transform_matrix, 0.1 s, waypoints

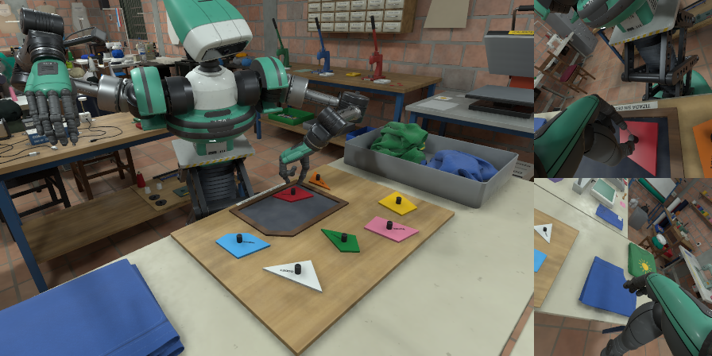R 410 -376 314, 0 0 -100, 100 0 0, 96, tips 15 -12 123, 21 106 124, 4 106 125, -13 107 122, -28 104 102. L 378 148 64, -1 0 -100, 64 77 -1, 11, tips 15 -29 125, 15 -64 125, 6 -44 75, -10 -40 66, -21 -39 60. Camera 1166 -251 511, -83 33 -44, 38 92 -3
right matrix: 0.000 1.000 0.000 0.410 1.000 0.000 0.000 -0.376 0.000 0.000 -1.000 0.314; gripper: 0.096; thumb: 0.015 -0.012 0.123; index: 0.021 0.106 0.124; middle: 0.004 0.106 0.125; ring: -0.013 0.107 0.122; little: -0.028 0.104 0.102
left matrix: -0.772 0.635 -0.009 0.378 0.635 0.772 -0.003 0.148 0.005 -0.008 -1.000 0.064; gripper: 0.011; thumb: 0.015 -0.029 0.125; index: 0.015 -0.064 0.125; middle: 0.006 -0.044 0.075; ring: -0.010 -0.040 0.066; little: -0.021 -0.039 0.060

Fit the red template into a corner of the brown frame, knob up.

right matrix: 0.005 1.000 0.000 0.410 1.000 -0.005 0.001 -0.377 0.001 0.000 -1.000 0.314
left matrix: -0.772 0.635 -0.007 0.380 0.635 0.772 -0.002 0.146 0.004 -0.006 -1.000 0.064; gripper: 0.015; thumb: 0.015 -0.026 0.124; index: 0.015 -0.067 0.125
